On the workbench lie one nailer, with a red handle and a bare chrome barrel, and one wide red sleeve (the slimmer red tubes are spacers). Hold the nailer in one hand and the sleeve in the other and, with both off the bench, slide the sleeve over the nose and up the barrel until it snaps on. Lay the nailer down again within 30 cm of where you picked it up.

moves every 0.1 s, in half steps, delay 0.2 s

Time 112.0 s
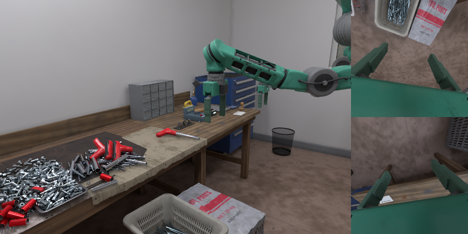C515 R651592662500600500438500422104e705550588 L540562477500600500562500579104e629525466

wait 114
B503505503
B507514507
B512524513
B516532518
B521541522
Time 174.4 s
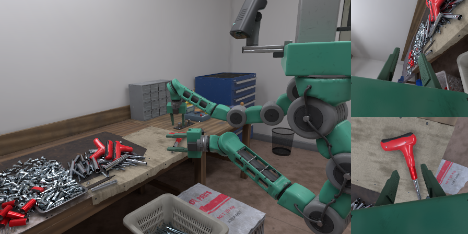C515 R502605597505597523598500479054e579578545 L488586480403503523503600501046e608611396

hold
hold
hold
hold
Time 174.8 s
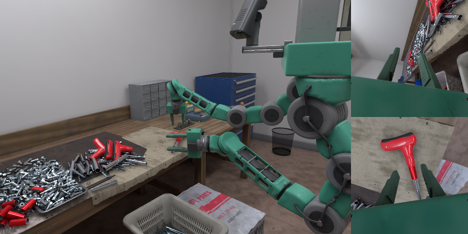C515 R502605597505597523598500479054e579578545 L488586480403503523503600501046e608611396

hold
hold
hold
hold
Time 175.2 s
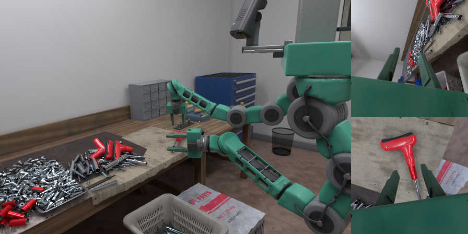C515 R502605597505597523598500479054e579578545 L488586480403503523503600501046e608611396

hold
hold
hold
hold
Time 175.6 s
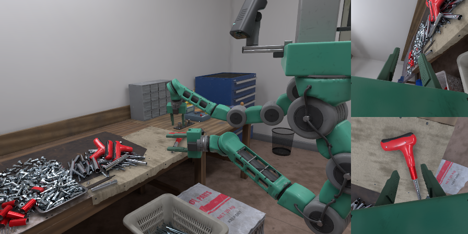C515 R502605597505597523598500479054e579578545 L488586480403503523503600501046e608611396

done
